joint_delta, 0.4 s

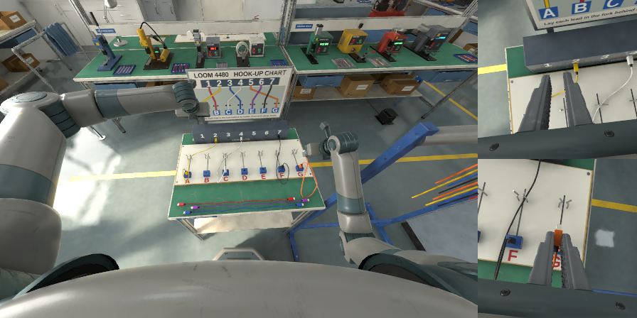R joints 13 21 0 117 22 -98 6, 605 -336 967, 49 4 -87, 8 -100 0, 11. L joints 82 36 -95 101 52 -72 76, 733 188 1061, 50 3 -87, 7 -100 0, 19. Torso joints 880. Base. Head 0 54. Camera 128 0 1594, 58 0 -82, 0 -100 0

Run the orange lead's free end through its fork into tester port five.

R603478461287477612463489 L500501500502500499501500 B500500500 E500500
